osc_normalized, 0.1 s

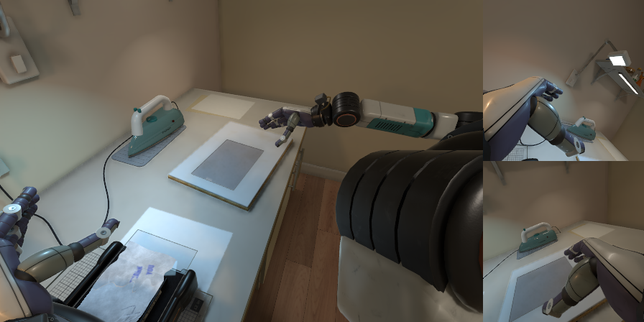R 556 89 136, -3 80 -60, 100 8 6, 93, tips 15 -10 122, 21 103 119, 4 105 123, -13 105 119, -28 102 98. L 251 522 268, 89 -44 -15, -46 -83 -32, 93, tips 15 10 122, 21 -103 119, 4 -105 123, -13 -106 119, -28 -102 98. Camera -15 364 521, 74 -24 -62, -30 -95 1

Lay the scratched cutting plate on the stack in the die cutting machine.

[0.025, 0.136, -0.042, 0.000, 0.000, 0.000, -1.00, 0.000, 0.000, 0.000, 0.000, 0.000, 0.000, 0.000, 0.000, 0.000, 0.000, 0.000, 0.000, 0.000, 0.000, 0.000, 0.000, 0.000, 0.000, 0.000, 0.000, 0.000, -1.00, 0.000, 0.000, 0.000, 0.000, 0.000, 0.000, 0.000, 0.000, 0.000, 0.000, 0.000, 0.000, 0.000, 0.000, 0.000]
